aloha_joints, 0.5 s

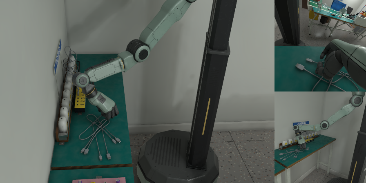R joints -43 41 43 23 -111 -111, 421 388 30, 0 -26 -97, -95 30 -8, 4, tips 22 39 129, 24 74 130, 8 52 89, -13 48 80. Torso joints 695. Base. Camera 91 1732 1114, 11 -82 -56, -99 -16 4
[-0.744, 0.721, 0.744, 0.407, -1.930, -1.942, 0.04, 0.022, 0.039, 0.129, 0.024, 0.074, 0.130, 0.008, 0.052, 0.089, -0.013, 0.048, 0.080, 0.695, 0.000, 0.000, 0.000]

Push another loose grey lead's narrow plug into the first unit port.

[-0.749, 0.756, 0.648, 0.382, -1.946, -1.968, 0.04, 0.023, 0.039, 0.129, 0.024, 0.073, 0.130, 0.008, 0.052, 0.089, -0.013, 0.048, 0.080, 0.695, 0.000, 0.000, 0.000]
